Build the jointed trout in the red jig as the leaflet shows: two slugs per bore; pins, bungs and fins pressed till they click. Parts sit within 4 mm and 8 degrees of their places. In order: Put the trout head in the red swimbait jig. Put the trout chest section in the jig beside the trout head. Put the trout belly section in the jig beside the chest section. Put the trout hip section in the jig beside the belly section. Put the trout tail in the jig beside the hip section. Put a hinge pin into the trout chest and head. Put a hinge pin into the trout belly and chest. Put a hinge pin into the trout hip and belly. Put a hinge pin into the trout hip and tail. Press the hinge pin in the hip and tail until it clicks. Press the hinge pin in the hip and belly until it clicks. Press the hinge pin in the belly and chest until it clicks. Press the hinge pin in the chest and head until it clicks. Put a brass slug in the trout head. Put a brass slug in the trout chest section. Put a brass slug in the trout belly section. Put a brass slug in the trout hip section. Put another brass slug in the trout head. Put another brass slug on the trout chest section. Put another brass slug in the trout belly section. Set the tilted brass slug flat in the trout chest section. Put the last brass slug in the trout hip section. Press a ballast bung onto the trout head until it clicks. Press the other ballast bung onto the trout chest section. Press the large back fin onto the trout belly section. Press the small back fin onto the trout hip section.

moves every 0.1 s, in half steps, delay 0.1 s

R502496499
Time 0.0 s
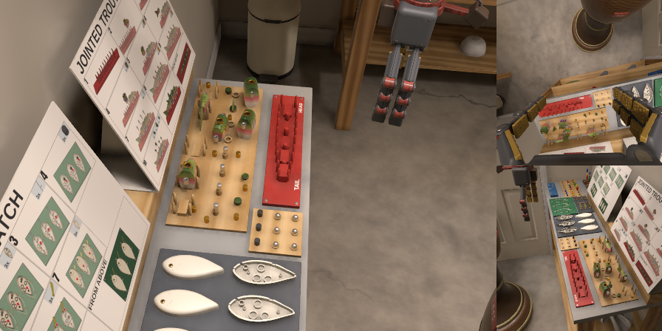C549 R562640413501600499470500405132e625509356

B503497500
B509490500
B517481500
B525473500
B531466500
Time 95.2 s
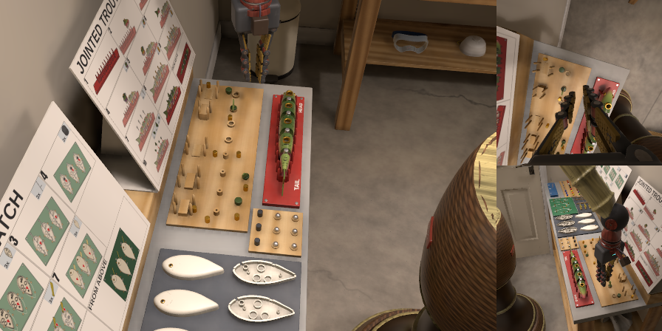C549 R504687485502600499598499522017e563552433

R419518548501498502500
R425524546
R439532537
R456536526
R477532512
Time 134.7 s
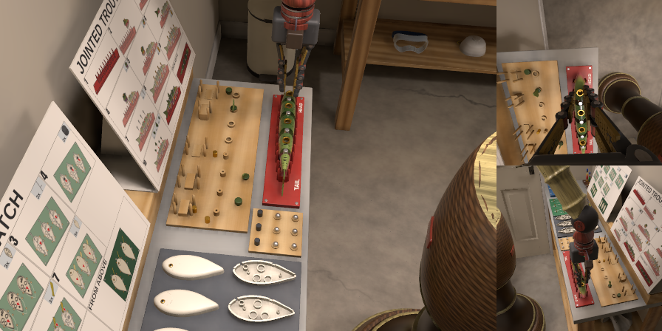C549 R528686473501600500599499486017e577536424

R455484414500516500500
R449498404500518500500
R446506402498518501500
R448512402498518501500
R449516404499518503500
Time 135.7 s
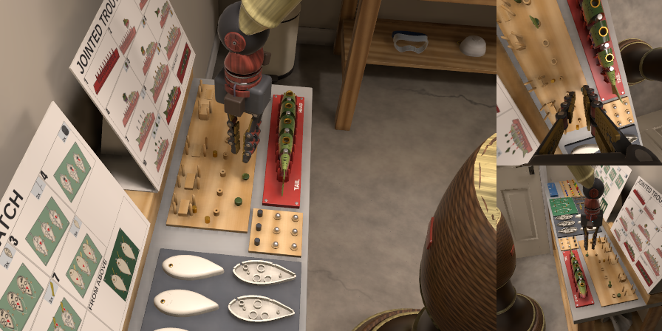C549 R499690423502600500589499455017e559540398

R449518405499518503500
R452518413499516503500
R461520425498514501500
R470520445498510501500
R482520466499506503500
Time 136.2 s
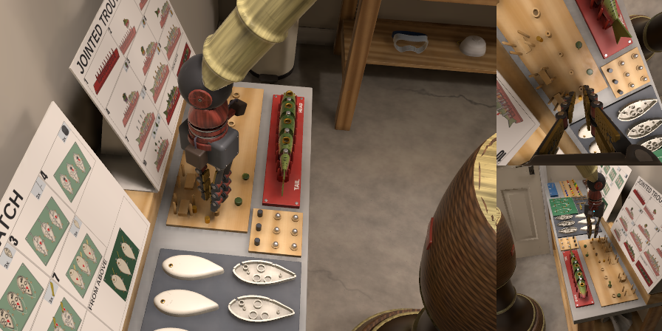C549 R486696400502600501582499442017e550546387

R492514484499504503500
R501508496
hold
hold
hold
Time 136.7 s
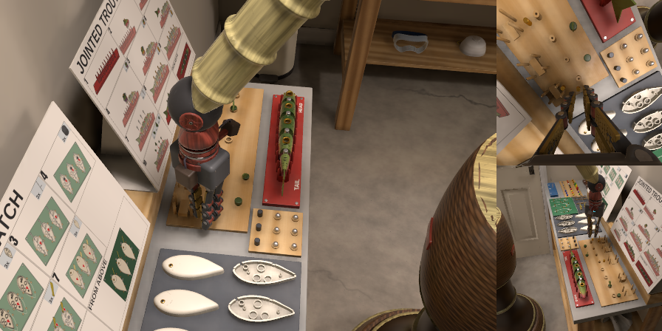C549 R484700396501600501580499440017e549548386

hold
hold
hold
R501498504
R502498506
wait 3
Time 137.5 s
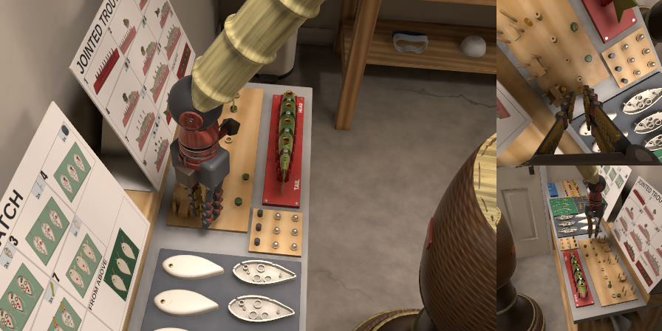C549 R484700397501600500580499440017e549548386

R503502501
R503508501498500501500
R503514501
R503514503
R505510502
R504502501
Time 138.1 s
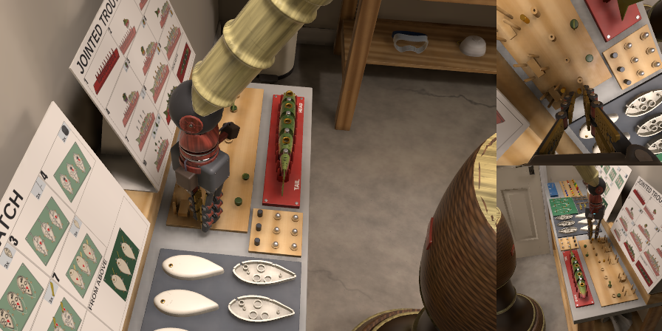C549 R484703397501600500580499440017e548550387

Re484506503
R503498501
hold
hold
hold
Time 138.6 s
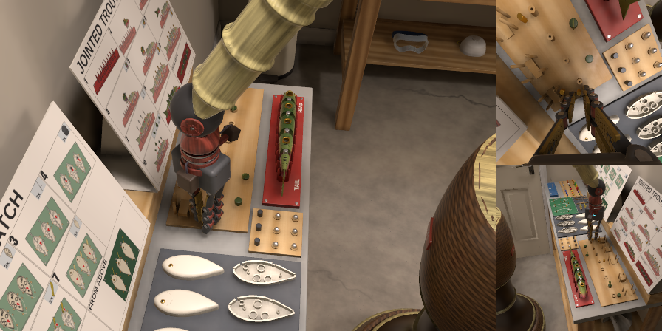C549 R484704397501600500580499440017e547551387

R503494501500500500483
hold
R502496499
hold
hold
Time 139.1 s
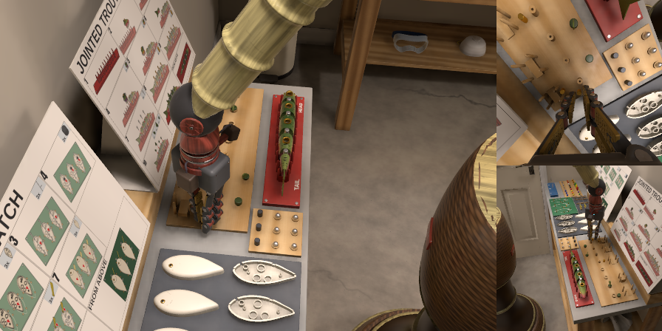C549 R484704397501600500580499440011e547551387

hold
hold
hold
R503494503
R504484505500498500500
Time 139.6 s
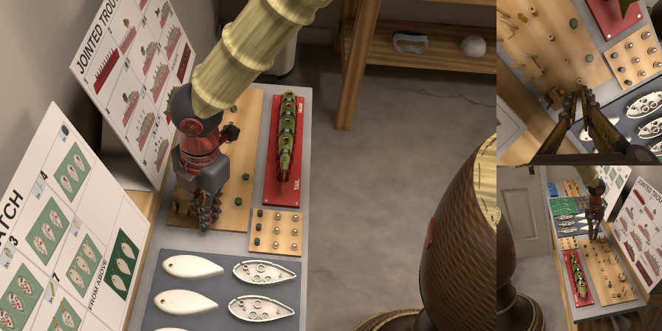C549 R484704397501600500580499440009e547551387

R508470512500496500500
R520458527500490500500
R535454545500484500500
R547456566500478500500
R557462582500474500500
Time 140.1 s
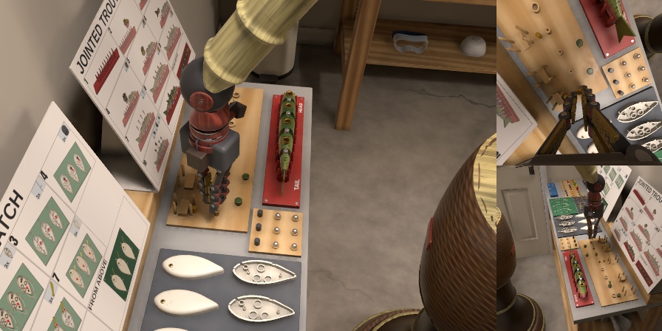C549 R490694406501600500587499450009e555542392

R559468587499470498500
R561470589499470498500
R561472589502470499500
R561472589502470499500
R561472589502468499500
